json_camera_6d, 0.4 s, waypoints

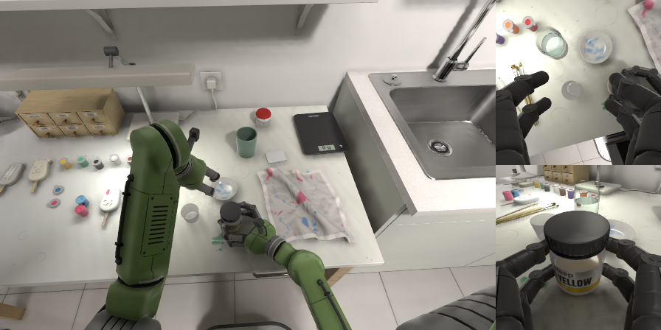R -48 157 755, -73 -35 59, 66 -60 45, 52, tips 19 -34 146, 18 34 146, -18 33 146, -18 -34 146. L -136 38 648, 1 26 97, 95 30 -9, 70, tips 18 43 147, 18 -43 147, -18 -43 147, -18 43 147. Camera 1497, 0 -61 -80
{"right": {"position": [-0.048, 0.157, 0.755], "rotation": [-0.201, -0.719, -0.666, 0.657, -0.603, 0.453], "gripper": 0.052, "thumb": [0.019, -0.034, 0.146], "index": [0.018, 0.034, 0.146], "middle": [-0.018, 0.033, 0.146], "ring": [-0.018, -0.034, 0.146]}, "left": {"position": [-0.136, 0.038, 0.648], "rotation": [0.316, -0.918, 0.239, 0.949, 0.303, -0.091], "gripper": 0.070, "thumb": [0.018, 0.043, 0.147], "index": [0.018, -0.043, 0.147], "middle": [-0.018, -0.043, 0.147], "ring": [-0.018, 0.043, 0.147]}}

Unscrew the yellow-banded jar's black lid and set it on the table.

{"right": {"position": [-0.026, 0.114, 0.752], "rotation": [-0.187, -0.733, -0.654, 0.717, -0.557, 0.419], "gripper": 0.037, "thumb": [0.018, -0.009, 0.139], "index": [0.018, -0.003, 0.133], "middle": [-0.018, -0.002, 0.133], "ring": [-0.018, 0.002, 0.133]}, "left": {"position": [-0.068, 0.033, 0.666], "rotation": [0.378, -0.838, 0.393, 0.926, 0.337, -0.172], "gripper": 0.070, "thumb": [0.018, 0.044, 0.147], "index": [0.018, -0.043, 0.147], "middle": [-0.018, -0.043, 0.147], "ring": [-0.018, 0.043, 0.147]}}
